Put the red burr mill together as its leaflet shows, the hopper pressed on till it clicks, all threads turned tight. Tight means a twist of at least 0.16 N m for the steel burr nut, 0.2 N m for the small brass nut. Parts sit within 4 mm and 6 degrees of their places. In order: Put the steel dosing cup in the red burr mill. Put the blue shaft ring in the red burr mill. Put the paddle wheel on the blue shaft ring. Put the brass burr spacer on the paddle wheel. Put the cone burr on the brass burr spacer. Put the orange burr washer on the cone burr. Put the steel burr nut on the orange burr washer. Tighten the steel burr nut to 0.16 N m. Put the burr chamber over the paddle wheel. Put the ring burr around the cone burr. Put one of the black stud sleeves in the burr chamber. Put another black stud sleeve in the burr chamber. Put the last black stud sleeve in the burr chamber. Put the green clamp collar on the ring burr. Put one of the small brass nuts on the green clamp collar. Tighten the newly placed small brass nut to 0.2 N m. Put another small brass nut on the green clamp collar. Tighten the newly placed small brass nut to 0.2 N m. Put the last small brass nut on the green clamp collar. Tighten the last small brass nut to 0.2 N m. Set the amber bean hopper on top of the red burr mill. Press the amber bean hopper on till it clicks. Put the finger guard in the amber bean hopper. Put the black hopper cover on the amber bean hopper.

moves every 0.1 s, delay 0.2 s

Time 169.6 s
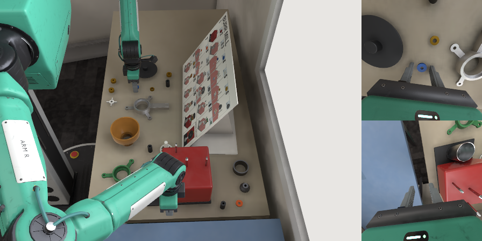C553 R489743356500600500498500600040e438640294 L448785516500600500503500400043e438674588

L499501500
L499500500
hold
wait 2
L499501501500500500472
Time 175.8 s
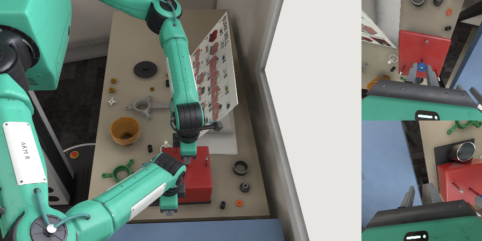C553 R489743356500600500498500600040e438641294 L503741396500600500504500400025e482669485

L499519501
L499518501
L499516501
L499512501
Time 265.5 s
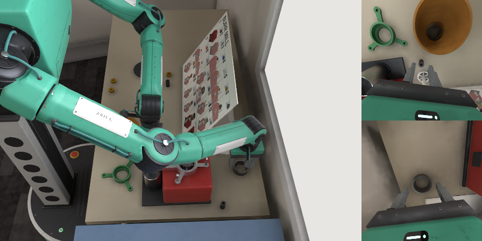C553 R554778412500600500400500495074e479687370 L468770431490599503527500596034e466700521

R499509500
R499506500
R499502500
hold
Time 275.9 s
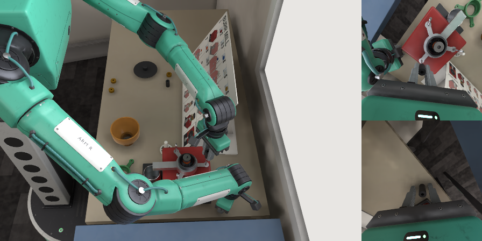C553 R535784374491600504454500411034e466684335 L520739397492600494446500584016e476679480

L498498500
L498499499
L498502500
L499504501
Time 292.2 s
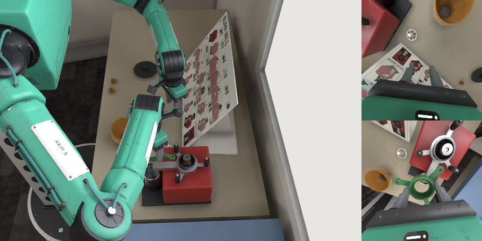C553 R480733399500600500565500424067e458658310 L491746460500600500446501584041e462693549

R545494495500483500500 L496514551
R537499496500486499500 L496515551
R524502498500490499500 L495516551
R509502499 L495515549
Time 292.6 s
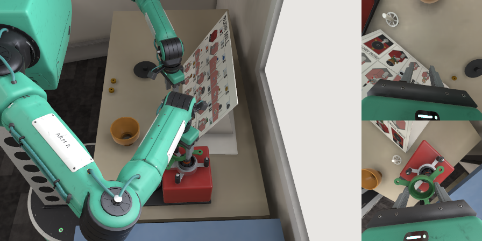C553 R500730397500600500581500442067e463654314 L489752483500600500446500584041e451690568

L495516550
L496516550e476483529
L496518550e477482527
L496518549
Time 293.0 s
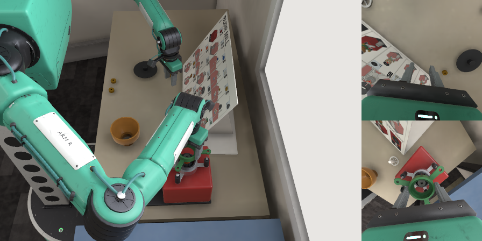C553 R503730396500600500584500445067e464654314 L487759504500600500446500584041e439684582

L496520548
L496522548
L496524542
L497524530
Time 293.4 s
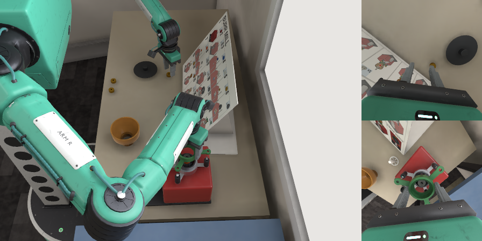C553 R503731397500600500584500445067e464654314 L485767526500600500446500584041e428679591

L498518518
L499509507
hold
L499500499
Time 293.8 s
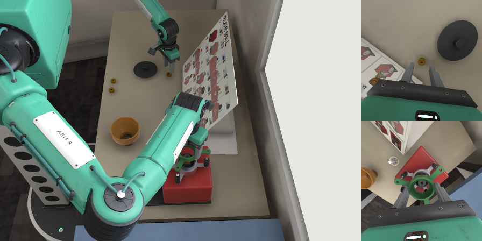C553 R503731397500600500584500445067e464654314 L485775535500600500446500584041e425678593

hold
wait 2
L500501498
hold
hold
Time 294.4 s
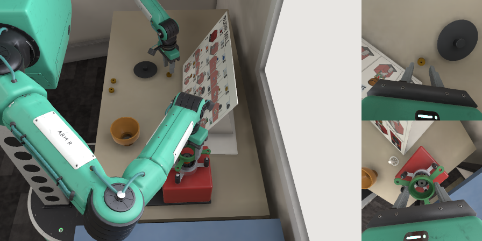C553 R503731397500600500584500445067e464654314 L485775535500600500446500584041e425678593

L499500500
hold
R499502500 L499502500
R499508500 L499509500
R498514499 L499517500
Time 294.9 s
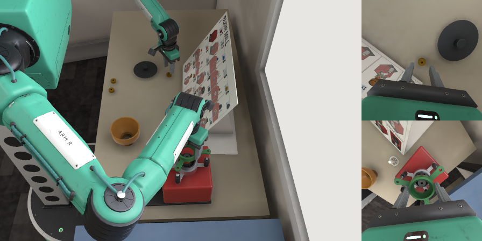C553 R503731397500600500584500445067e464654314 L485775534500600500446500584041e425679593

R498515499 L499519499
R499512500 L499516499
R499509500 L499513500
R499508500 L499511500
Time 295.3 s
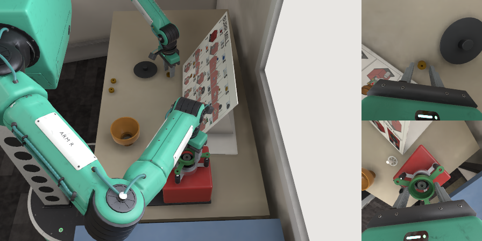C553 R503736396500600500584500445067e464657315 L485782534500600500446500584041e426682590

R499505500 L499506500
hold
hold
R499504500500498500500
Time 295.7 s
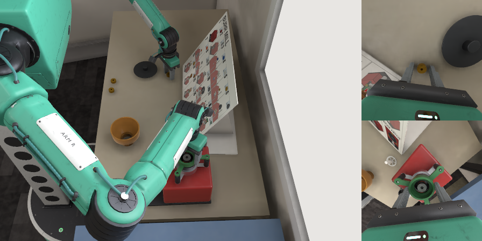C553 R502739396500600500584500445067e464658315 L485785534500600500446500584041e426683589

R499507500500497500500
R499507500500501500500
R499504501500505500500
R499503500500500500500
R499503500501495500500
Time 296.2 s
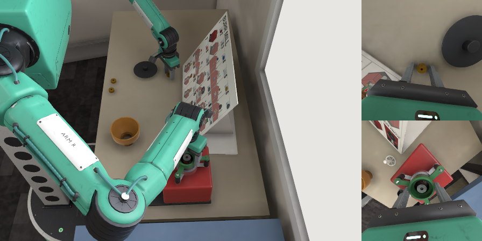C553 R502741396500600500583500444067e464659316 L485784534500600500446500584041e426683589

R499503500501497500500
R499503501500500500500
hold
R499501501500500500500
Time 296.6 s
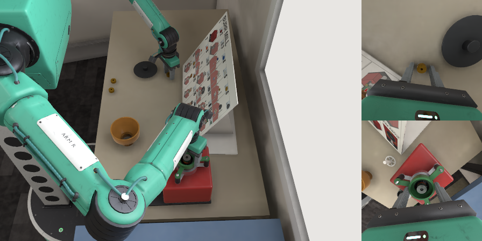C553 R502742396500600500584500445067e464659316 L485785534500600500446500584041e426683589

hold
hold
R499501500500500500511 L499501500500500500472
hold
R499501500
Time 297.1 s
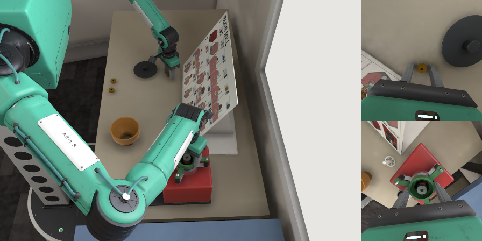C553 R502742396500600500583500445069e464659316 L485785534500600500446500584041e426683589

hold
R499494499 L499494500
R499483499e501488497 L499483500e502489506
R494478493 L501475491500498500500
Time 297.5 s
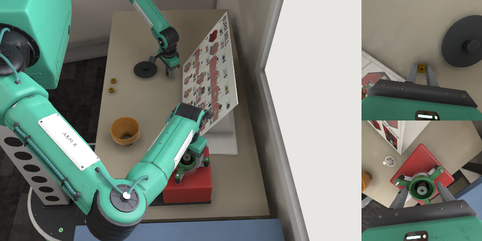C553 R502742397500600500583500445078e464659316 L484784534500600500446500584024e426683590

R484483480 L505475475500495500500
R475491468 L507478461501493500500
R471497460 L509479452501492500500
R469502458500500500463 L509482449500491500500
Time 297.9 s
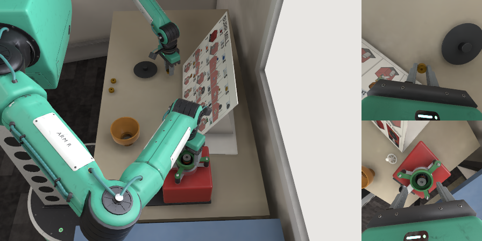C553 R498734391500600500583500445078e457654308 L486774528500600500442500582024e430682589

R468504459 L511484449500491500500e528514473
R468506460 L511484449500492500500e530513470
R468508459 L511484448500492500500e529514467
R469509460 L511485448500491500500e528513464
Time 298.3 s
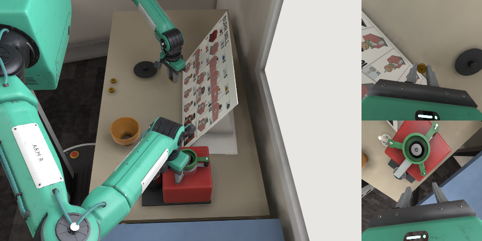C553 R485734373500600500583500445041e438649295 L491766505500600500432500573024e441689577

R468511460 L510485448500491500500
R472513464 L511485448500491500500
R478515472 L511486450500491500500
R486512483 L512486450499491499500
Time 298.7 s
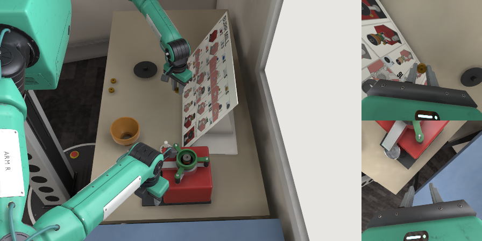C553 R472739355500600500583500445041e419644288 L496759482500600501423499563024e453694561

R493506493 L512486449499492499500
L511486450500492500500
L511485450500491500500
L512484449500491499500
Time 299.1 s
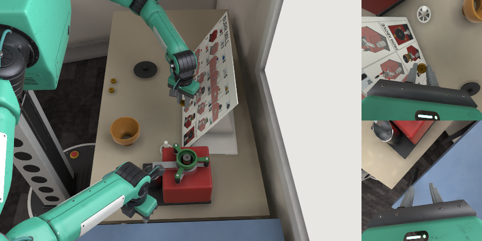C553 R467743348500600500583500445041e414643286 L502753460500600500415500553024e462697541

L512485450500491499500
L512485449500491500500
L512485450499492500500
L512485449499492499500
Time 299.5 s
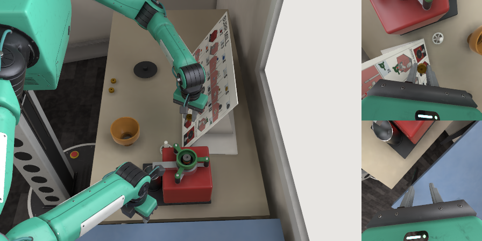C553 R467743348500600500583500445041e414643286 L508746437500600501408500540024e469696519

L513484449500491499500
L512484449500491499500
L513484450499491499500
L512487455499492499500
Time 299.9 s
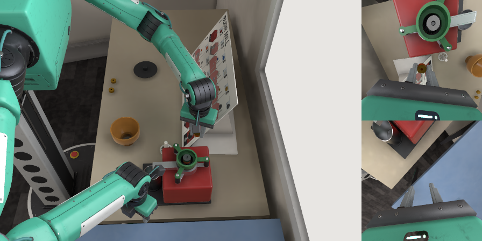C553 R467742348500600500583500445041e414643286 L514739414500600501404499528024e473690495

L511489461500493499500
L507493474500495499500
L502498490
L500500500
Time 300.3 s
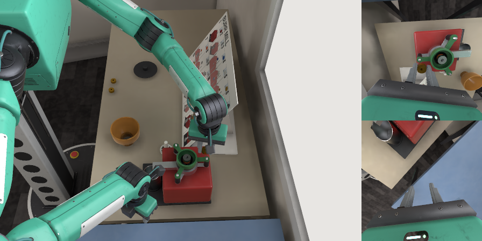C553 R467743348500600500583500445041e414643286 L519734395500600501401500517024e473681476

hold
hold
hold
hold
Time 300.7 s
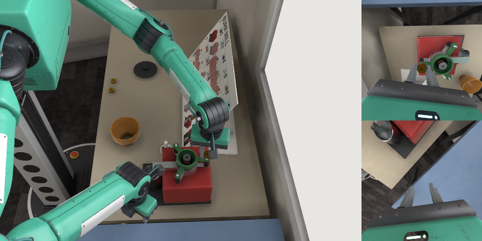C553 R467742348500600500583500445041e414643286 L519734394500600500401500516024e473681476

hold
L500500502
hold
hold
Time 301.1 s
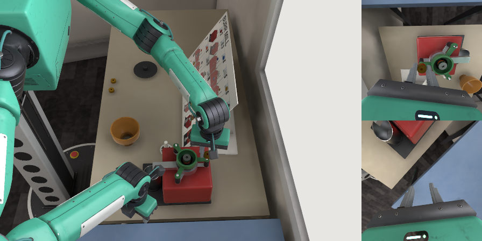C553 R467742348500600500583500445041e414643286 L519734394500600501401500516024e473681476

hold
L499505506
L499510510
L499512509
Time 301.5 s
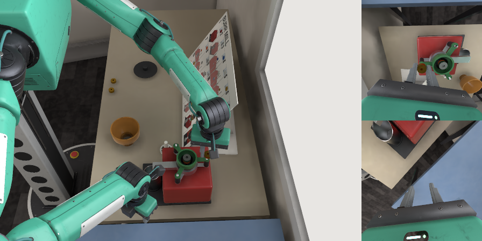C553 R467742348500600500583500445041e414643286 L520734394500600501401500516024e473682476

L499511504
L499512501
L498512500
L498508501
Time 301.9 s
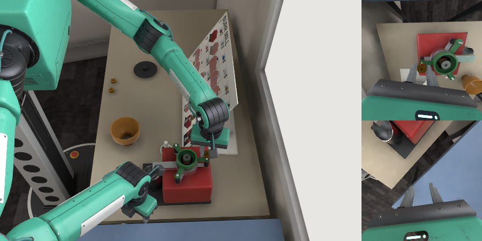C553 R467742348500600500583500445041e414643286 L520739397500600500401500516024e472684478

hold
L498508501500500501500
hold
hold
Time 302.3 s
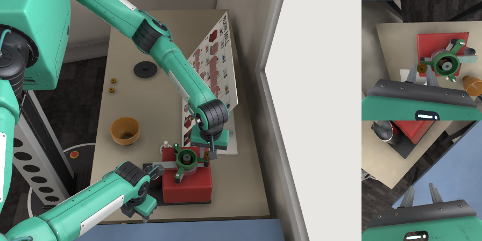C553 R467742348500600500583500445041e414643286 L520739397501600500401501516024e472684478

L499504501
L499500501
L498499500
L497500500
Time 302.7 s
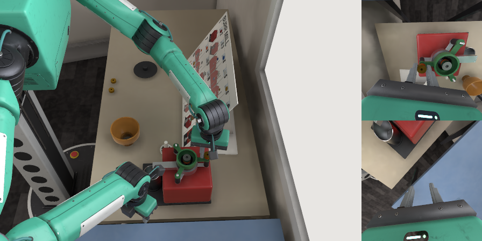C553 R467743348500600500583500445041e414643286 L520739397500600501401500516024e472684478

L497504501
L498507501
L499505501
hold
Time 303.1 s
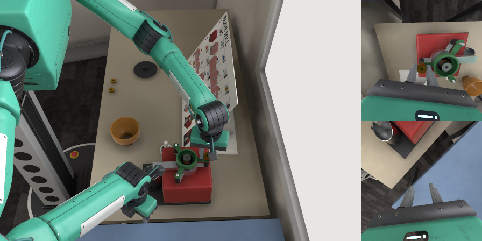C553 R467742348500600500583500445041e414643286 L519741397500600500401500516024e472684477

hold
L499500501499511500500
L499500501499523500500
L499500501500536500500
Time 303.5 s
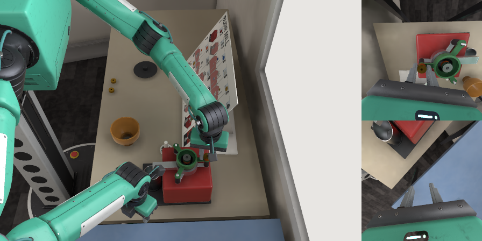C553 R467742348500600500583500445041e414643286 L519741397500600500403500522024e472684478

L499501501500546500500
L499501500499550500500
L499501500500551500500
L499501500500551500500
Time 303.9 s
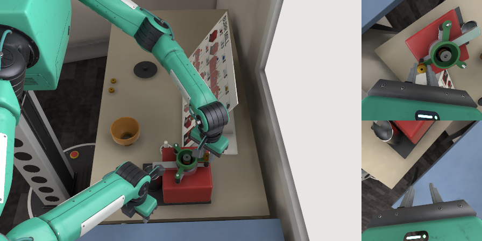C553 R467742348500600500583500445041e414643286 L519741397500600500435500576024e474681479

L499501500499551500500
L499501500499551499500
L499501500499551499500e502496498
L499501500499551500500
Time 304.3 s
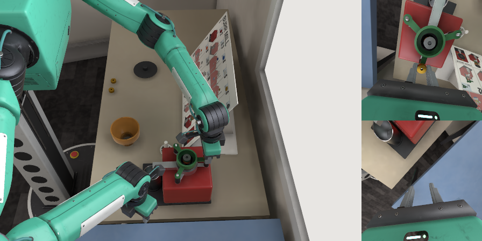C553 R467742348500600500583500445041e414643286 L520741397500600501506499600024e476677479

L499501499499551500500
L499501499499551500500
L499501499498551500500
L498501499498550500500
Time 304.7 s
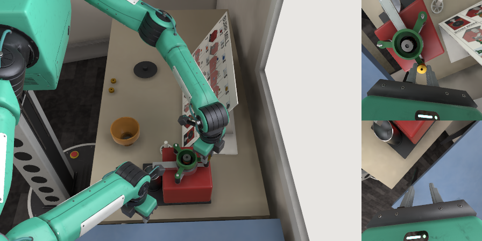C553 R467742348500600500583500445041e414643286 L520741397500600501574499567024e477674479

L498501499499550500500
L498501499499551500500
L498501500499552500500
L498501500499552500500
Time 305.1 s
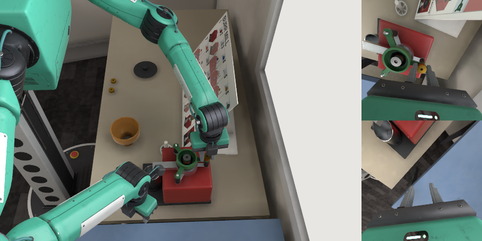C553 R467742348500600500583500445041e414643286 L520741397500600501600500498024e479672479

L497501500499551500500
L497501500499551500500
L497501500499551500500e500498498
L497501500499551500500
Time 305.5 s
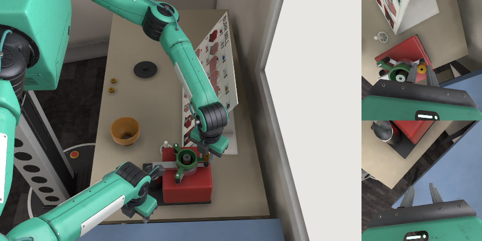C553 R467743348500600500583500445041e414643286 L519741397500600501570500428024e480669479

L497501500499551500500
L497501500499551500500
L497501501499551500500
L497501501499552500500
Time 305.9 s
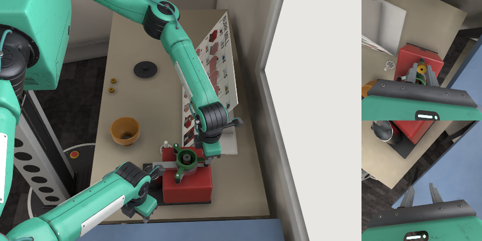C553 R467742348500600500583500445041e414643286 L519741397500600500500500400024e481667479

L498501501499550500500
L498501501499541500500
L498501501500527500510
L498501501500504501509
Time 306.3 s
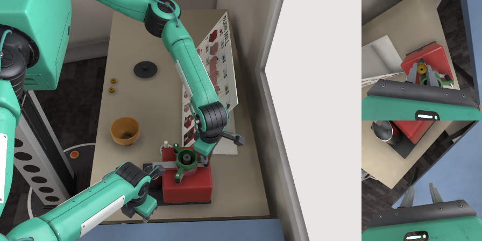C553 R467742348500600500583500445041e414643286 L519741397501600500435500424024e481665480

L498500500500482500500
L499499501500465500500e498505499
L499499501500453500500
L499500502500448500500
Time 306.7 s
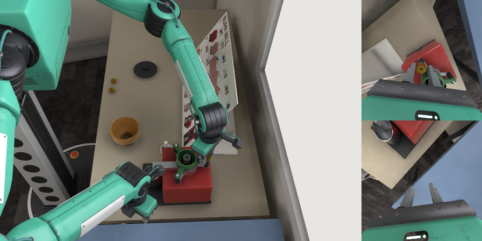C553 R467742348500600500583500445041e414643286 L519741397500600500450500413033e481666479

L499500500500448500500
L499500501500448500500
L499500501500447500500
L499500501500447500500
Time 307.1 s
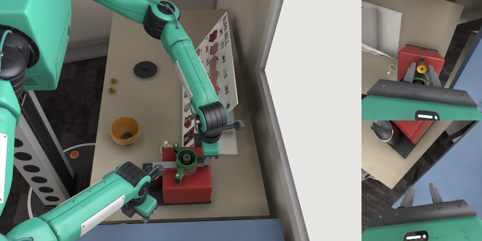C553 R467742348500600500583500445041e414643286 L519741397500600500526500403033e481668480

L499500501500449500500
L499500501500448500500e497507497
L499500501500448500500
L499500501500448500500
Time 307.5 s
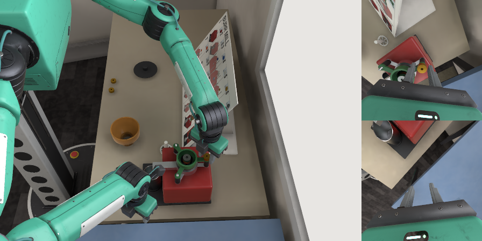C553 R467742348500600500583500445041e414643286 L519741397500600500587500451033e480670480

L499500501500448500500
L499500501501448500500
L499500501501447500500
L499499501500448500500
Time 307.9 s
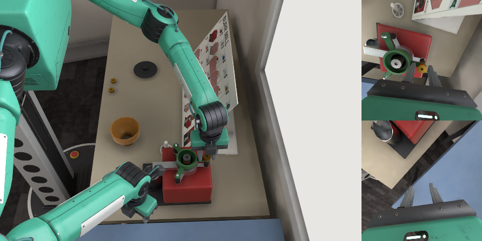C553 R467742348500600500583500445041e414643286 L519741397500600500596500528033e479673480

L499500501500447500500e495508497
L499500501500448500500
L498500501500447500500
L499499501500448500500
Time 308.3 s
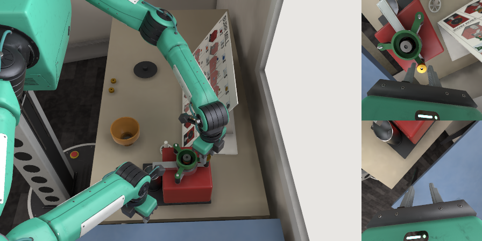C553 R467742348500600500583500445041e414643286 L519741397500600500548500588033e477676480

L499500500500447500500
L499500500501448500500
L499500501501449500500
L499500501500447500500
